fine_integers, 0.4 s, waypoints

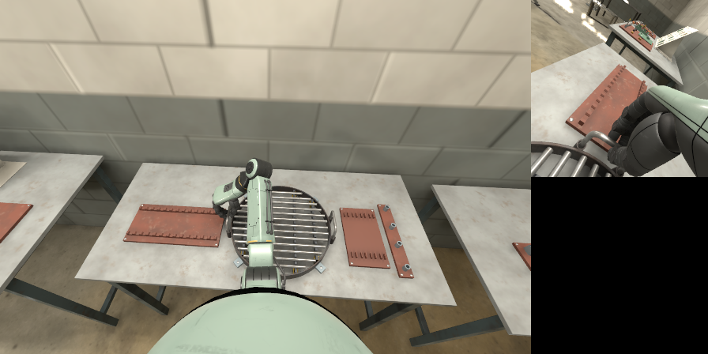R 601 115 106, -2 1 -100, 10 100 1, 5, tips 19 44 148, 31 68 150, 9 67 150, -13 52 67. Head -3 49. Camera 108 -4 873, 66 -4 -75, -6 -100 0
60139,11547,10551,-1548,-31210,-198,476,1948,4374,14833,3083,6783,14988,893,6738,14976,-1345,5203,6737,-565,8492

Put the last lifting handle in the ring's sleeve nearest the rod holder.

60143,11545,10599,-1546,-31202,-188,931,1948,4107,14816,3105,6958,15000,885,6913,14989,-1344,5211,6739,-563,8494
